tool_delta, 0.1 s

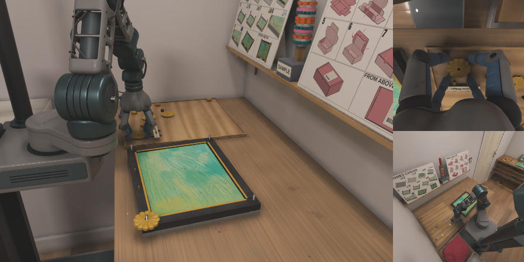R -207 492 1002, 1 100 0, 53 0 85, 66, tips 0 -43 158, 42 0 157, 0 43 158, -42 0 157. Base. Camera 520, 0 44 90, 100 -1 0

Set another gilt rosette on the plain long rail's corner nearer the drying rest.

R500500500500500500490t500505500i495500500m500494500r505500500 B500500500
